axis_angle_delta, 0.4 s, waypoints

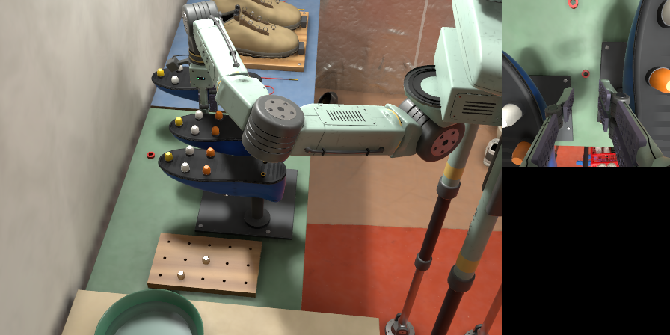R 714 -140 900, -1 2 -100, 2 -100 -2, 34. Base. Camera 467 1027 1869, 9 -71 -70, -99 -12 0

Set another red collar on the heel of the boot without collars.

position: -0.1 0.4 -12.0; rotation: 0.05 -0.08 1.00 4.7
base: 0.0 0.0 0.0
